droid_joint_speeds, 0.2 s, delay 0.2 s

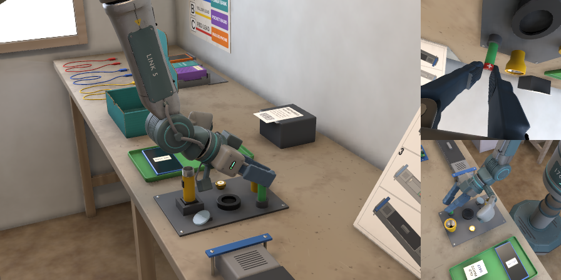R joints 9 55 111 -9 -41 3, 715 -79 75, 82 -2 -57, 2 100 0, 17. Torso joints 247. Camera 209 -918 590, 38 83 -41, 90 -43 -2

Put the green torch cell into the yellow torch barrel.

[-0.04, -0.35, 0.36, 0.05, -0.02, -0.02, 0.86, 0.000]
